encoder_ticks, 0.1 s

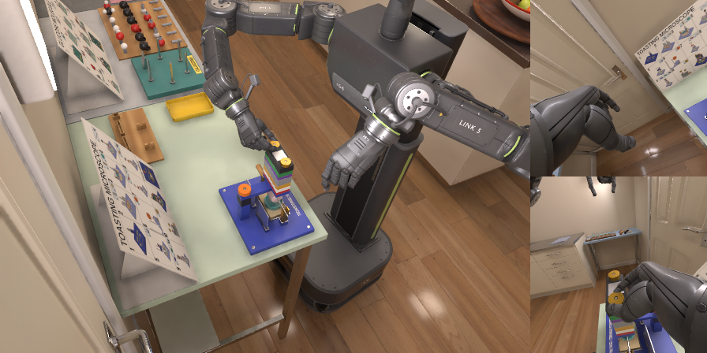R joints 89 44 -94 107 136 -44 4, 408 8 244, -63 44 -65, 58 82 0, 10, tips 11 24 104, 14 53 106, 5 38 52, -9 34 48, -18 34 44. L joints 143 65 -111 112 95 -81 43, 471 281 420, 0 0 -100, -100 4 0, 33, tips 13 -8 105, 12 -70 105, 5 -37 62, -9 -34 56, -18 -33 50. Torso joints 737. Base. Camera 926 606 1046, -41 -50 -76, -81 58 6
3061,2546,981,3268,3590,1550,2091,10,11,24,104,14,53,106,5,38,52,-9,34,48,-18,34,44,3681,2793,781,3319,3131,1129,2533,33,13,-8,105,12,-70,105,5,-37,62,-9,-34,56,-18,-33,50,737,0,0,2048

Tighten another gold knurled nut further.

3070,2562,965,3290,3570,1589,2128,0,17,57,88,20,20,87,5,38,52,-9,34,48,-18,35,43,3680,2791,781,3317,3130,1130,2533,33,13,-8,104,12,-70,105,5,-37,62,-9,-34,56,-17,-32,49,737,0,0,2048
